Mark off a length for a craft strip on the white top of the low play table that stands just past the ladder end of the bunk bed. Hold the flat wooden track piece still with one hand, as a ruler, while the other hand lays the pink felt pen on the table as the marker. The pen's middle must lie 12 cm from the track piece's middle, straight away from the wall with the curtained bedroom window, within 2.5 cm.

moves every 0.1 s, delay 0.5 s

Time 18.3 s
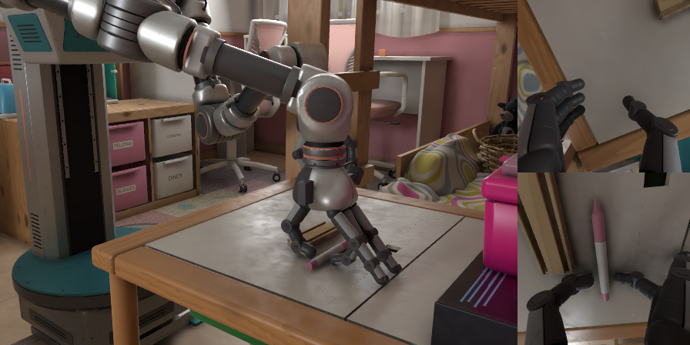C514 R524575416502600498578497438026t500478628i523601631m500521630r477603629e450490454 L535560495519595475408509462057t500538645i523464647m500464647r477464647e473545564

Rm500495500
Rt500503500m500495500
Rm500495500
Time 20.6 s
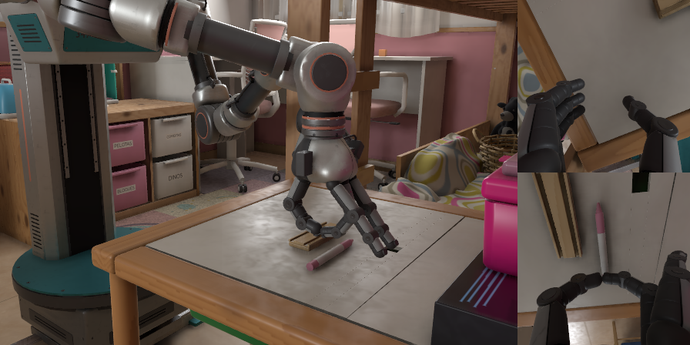C514 R523565415502600498578497438000t500489629i523596635m500505631r477601630e442483436 L535560495519595475408509462057t500538645i523464647m500464647r477464647e473545564

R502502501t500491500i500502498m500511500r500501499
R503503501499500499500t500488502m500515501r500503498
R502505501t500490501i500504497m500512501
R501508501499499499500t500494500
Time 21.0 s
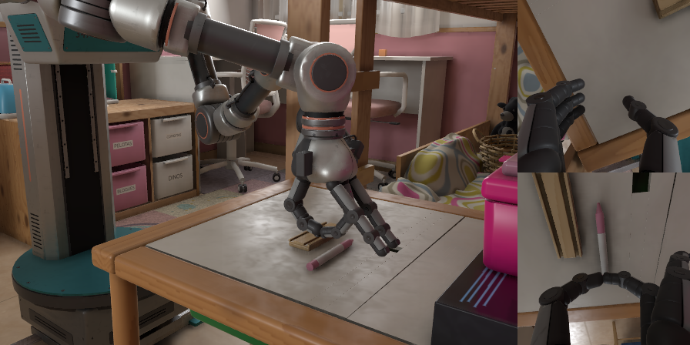C514 R523565415502600498578497438000t500491629i523597634m500505631r477602629e442483436 L535560495519595475408509462057t500538645i523464647m500464647r477464647e473545564

R502511501i500505496
R501513500i500504496
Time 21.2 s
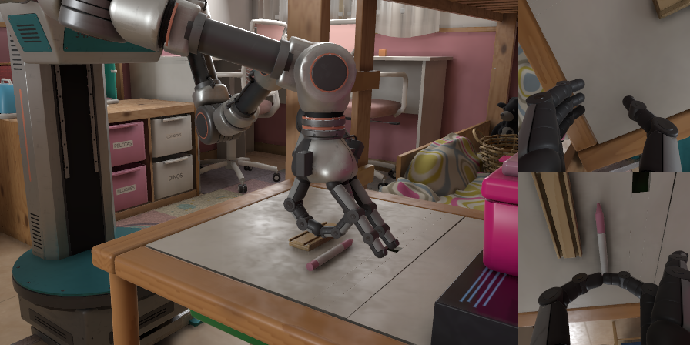C514 R523565415502600498578497438000t500490629i523596635m500505630r477600631e442483436 L535560495519595475408509462057t500538645i523464647m500464647r477464647e473545564

R501513500i500504496
R501511500
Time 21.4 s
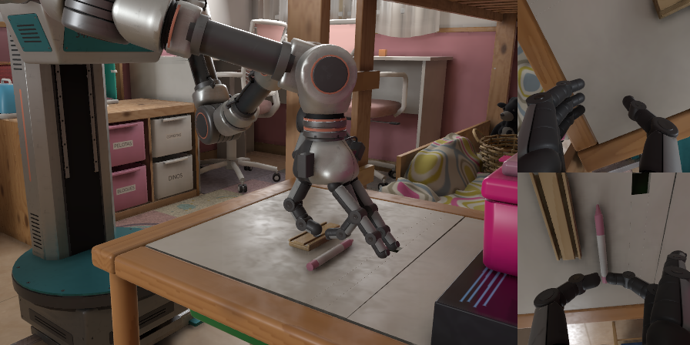C514 R524566415503600498578496438011t500484629i523595636m500513630r477602630e443483437 L535560495519595475408509462057t500538645i523464647m500464647r477464647e473545564

R500510500i500502498
R500507500
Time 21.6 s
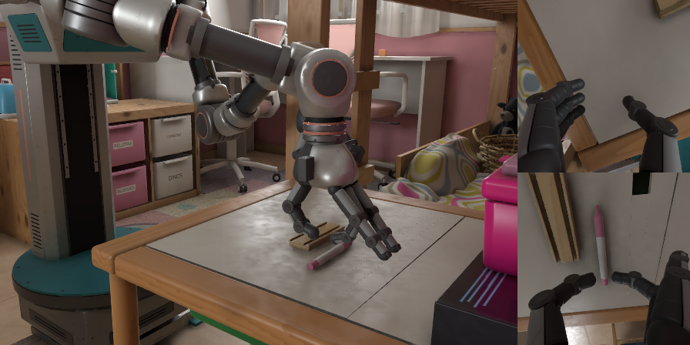C514 R524568415503600497579496439022t500480629i523597634m500519631r477602629e443484438 L535560495519595475408509462057t500538645i523464647m500464647r477464647e473545564

R500504500
R500502500i500503498
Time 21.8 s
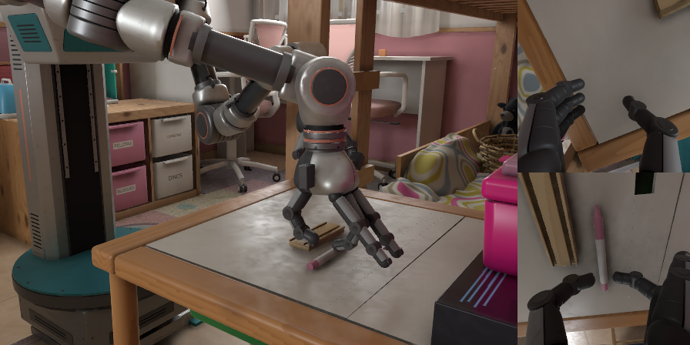C514 R524570415503600497579495439023t500479629i523599632m500520631r477602630e444486440 L535560495519595475408509462057t500538645i523464647m500464647r477464647e473545564

R500501500
Ri500504497
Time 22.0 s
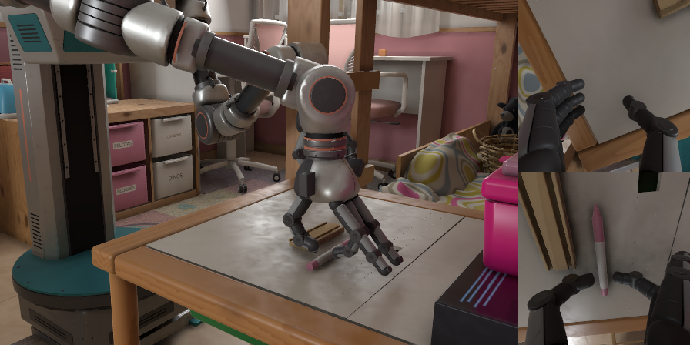C514 R525573416503600497579495439024t500478629i523598633m500520631r477602630e445488444 L535560495519595475408509462057t500538645i523464647m500464647r477464647e473545564

Ri500504496
Rt500504500m500495499
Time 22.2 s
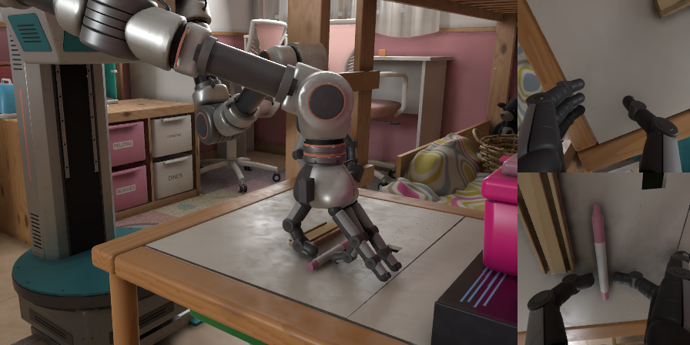C514 R525575415503600497579495439024t500478629i523597634m500520631r477602630e446489446 L535560495519595475408509462057t500538645i523464647m500464647r477464647e473545564

Rt500505500
Rm500495500
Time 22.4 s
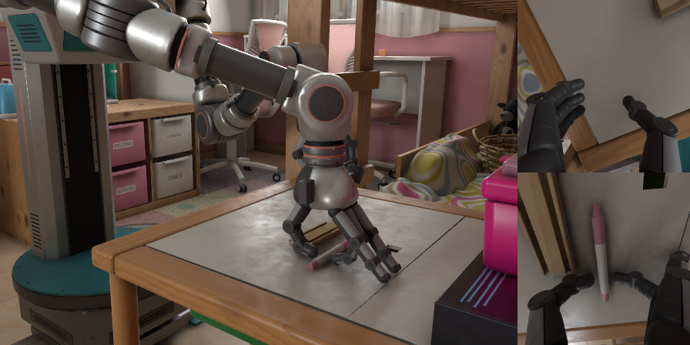C514 R525575416504600497579495439024t500478629i523597634m500520631r477602630e446489446 L535560495519595475408509462057t500538645i523464647m500464647r477464647e473545564

Rt500503500m500495500
Rt500503500m500495500
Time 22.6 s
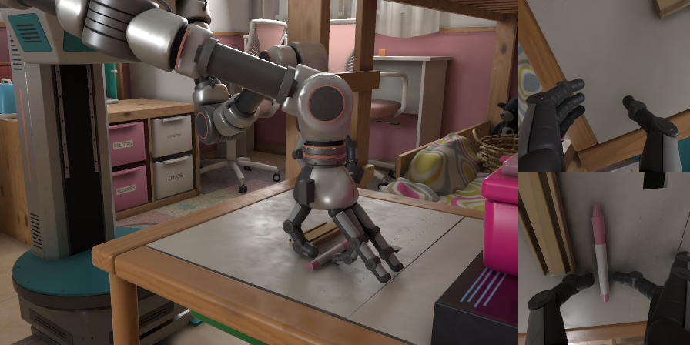C514 R525575416504600497579495439024t500478629i523600632m500520631r477602630e446490446 L535560495519595475408509462057t500538645i523464647m500464647r477464647e473545564

Rm500495500
Rt500503500m500495500
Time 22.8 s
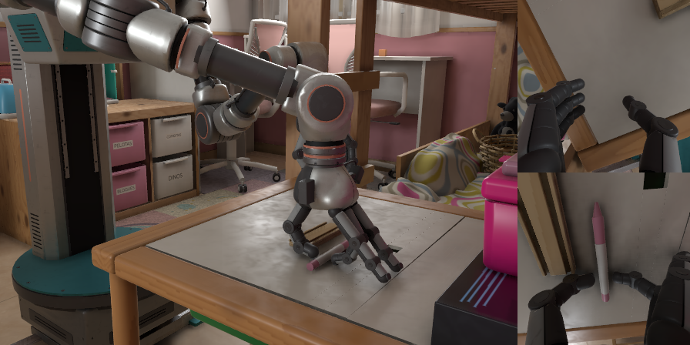C514 R525575416503600497579495439020t500480629i523599632m500518631r477602630e446490446 L535560495519595475408509462057t500538645i523464647m500464647r477464647e473545564

Rt500499500m500499500
Rt500501499i500503498m500497498r500499500
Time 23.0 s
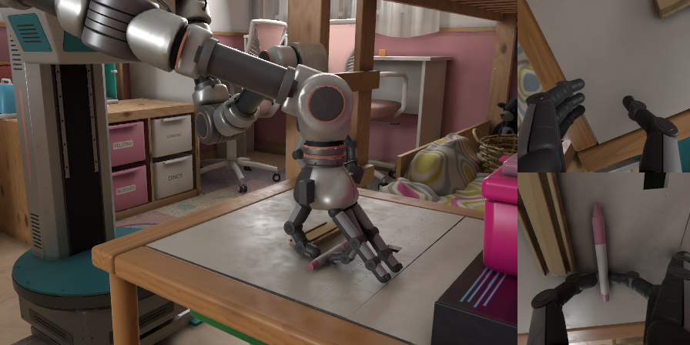C514 R525575416503600497579495439015t500482629i523599633m500515631r477602630e446490446 L535560495519595475408509462057t500538645i523464647m500464647r477464647e473545564

Rt500502498i500499501m500495496r500496503
Ri500496503m500496497r500494505
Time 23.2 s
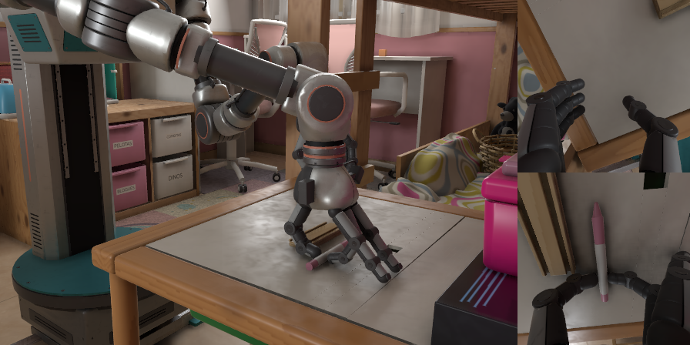C514 R525575416503600497579495439011t500484629i523599633m500512631r477602630e446490446 L535560495519595475408509462057t500538645i523464647m500464647r477464647e473545564

Rt500503499i500494505m500495498r500495504
Ri500494504r500497502
Ri500495504
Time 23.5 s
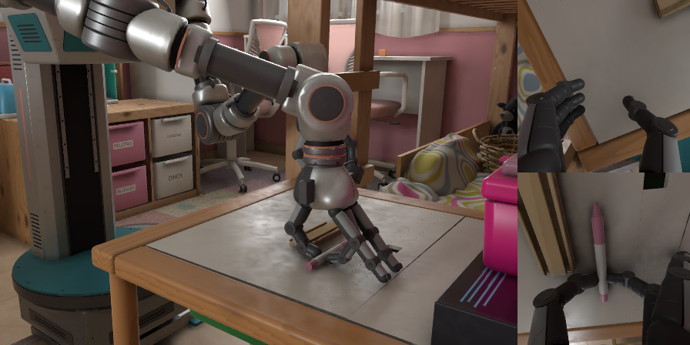C514 R525575416504600497579495439009t500484629i523599633m500511631r477602630e446490446 L535560495519595475408509462057t500538645i523464647m500464647r477464647e473545564

Rt500503499i500496503r500498501
R499500500i500495503
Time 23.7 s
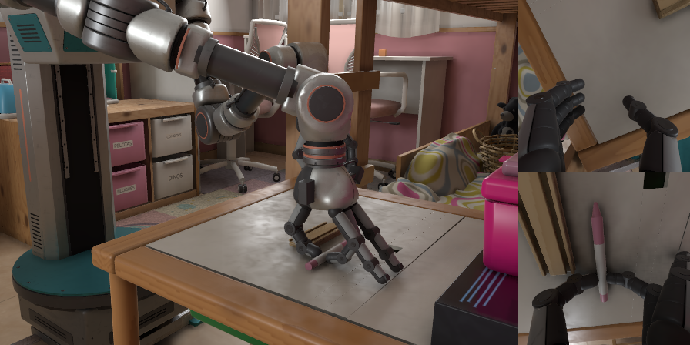C514 R525575416503600497579495439008t500484628i523600632m500510630r477598633e446490446 L535560495519595475408509462057t500538645i523464647m500464647r477464647e473545564

R499497500i500498501
R499494501
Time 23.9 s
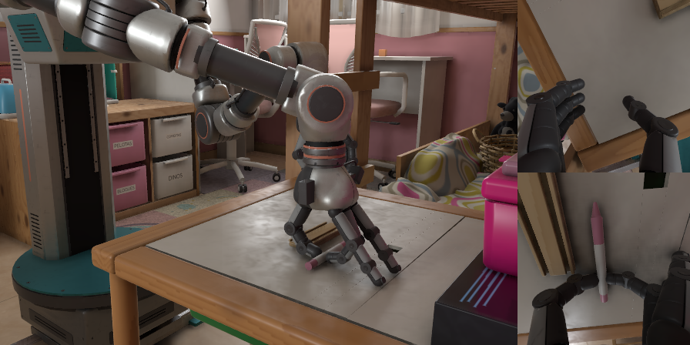C514 R525575416504600497579495439008t500484628i523596635m500510630r477594636e446490446 L535560495519595475408509462057t500538645i523464647m500464647r477464647e473545564

R499492501i500497502
R500489500i500495503
